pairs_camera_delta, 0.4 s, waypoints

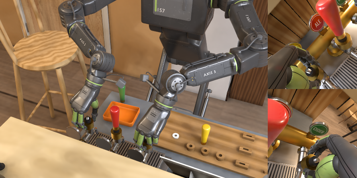R -159 115 1153, 1 76 65, -67 49 -56, 29, tips 17 24 124, 24 69 125, 5 68 125, -10 40 60, -21 40 55. L 42 171 1082, 1 75 66, 67 -50 56, 29, tips 15 -25 124, 25 -69 125, 6 -70 125, -10 -40 60, -21 -40 54. Base. Camera 985, -2 -76 -65

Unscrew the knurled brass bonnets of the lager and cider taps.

R: position x=-1 y=+0 z=+0 rotation rx=-0.5 ry=-28.7 rz=-25.4 grip=-14 thumb thumb_x=+0 thumb_y=+30 thumb_z=-10 index index_x=-2 index_y=-16 index_z=-4 middle middle_x=+0 middle_y=-14 middle_z=-5 ring ring_x=+0 ring_y=+1 ring_z=-3 little little_x=+0 little_y=+0 little_z=-2 | L: position x=-1 y=+0 z=-1 rotation rx=-0.7 ry=-29.3 rz=-25.2 grip=-15 thumb thumb_x=+3 thumb_y=-28 thumb_z=-11 index index_x=-3 index_y=+16 index_z=-5 middle middle_x=+0 middle_y=+15 middle_z=-6 ring ring_x=+0 ring_y=-1 ring_z=-3 little little_x=+0 little_y=+0 little_z=-2 | base forward=+0 left=+0 turn_left=+0.0
